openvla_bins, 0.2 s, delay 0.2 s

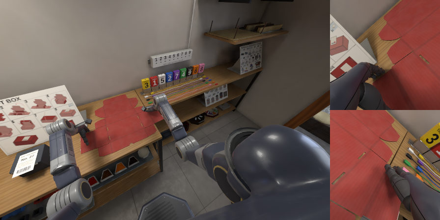R -75 56 843, 9 80 59, -47 -49 73, 31, tips 55 104 74, 27 143 97, 3 156 99, -18 145 97, -39 121 88. L -501 173 710, 6 77 64, 48 54 -69, 96, tips 15 12 123, 21 -106 124, 4 -108 125, -13 -107 122, -28 -104 102. Base. Head -28 46. Camera 1474, 0 -69 -72

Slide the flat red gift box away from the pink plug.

136 139 117 128 128 128 73 128 128 128 128 128 128 128 128 128 128 128 128 128 128 128 136 139 117 128 128 128 255 128 128 128 128 128 128 128 129 128 128 128 128 128 128 128 128 128 128 128 128
